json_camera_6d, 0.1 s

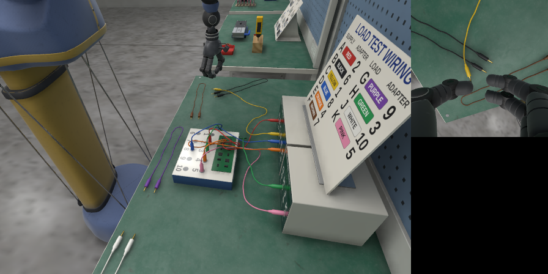R 43 -315 1147, 7 75 66, -60 56 -57, 20, tips 0 -22 159, 15 20 160, -15 21 160. Base. Camera 1416, -5 -76 -65
{"arm": {"position": [0.043, -0.315, 1.147], "rotation": [0.795, 0.359, -0.490, -0.603, 0.560, -0.569], "gripper": 0.020, "thumb": [0.000, -0.022, 0.159], "index": [0.015, 0.020, 0.160], "middle": [-0.015, 0.021, 0.160]}, "base": [0.000, 0.000, 0.000]}

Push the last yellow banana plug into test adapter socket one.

{"arm": {"position": [0.027, -0.332, 1.183], "rotation": [0.917, 0.218, -0.333, -0.394, 0.618, -0.680], "gripper": 0.020, "thumb": [0.000, -0.022, 0.159], "index": [0.015, 0.020, 0.160], "middle": [-0.015, 0.021, 0.160]}, "base": [0.000, 0.000, 0.000]}
